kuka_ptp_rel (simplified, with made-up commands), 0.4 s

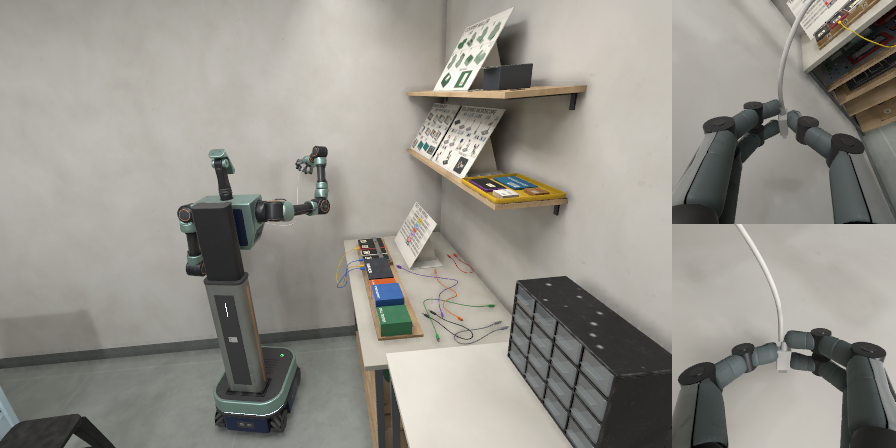R joints 70 33 93 80 -110 -49, 573 -264 1351, 50 68 -54, -19 69 70, 5, tips 0 -13 129, 12 9 131, -12 11 131. L joints -8 4 128 71 -69 -11, 452 43 1019, 45 -88 -17, -65 -20 -73, 2, tips 0 10 146, 12 -10 147, -12 -9 147. Torso joints 701. Base. Camera -1553 -856 1800, 92 17 -35, 15 -99 -8

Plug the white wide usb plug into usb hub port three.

R: PTP_REL {A1 -8.91, A2 6.41, A3 -0.06, A4 -2.22, A5 0.98, A6 5.06}
R: GRIP(0.0)
L: PTP_REL {A1 0.57, A2 -0.99, A3 -3.35, A4 2.52, A5 0.48, A6 -12.89}
L: GRIP(0.0)
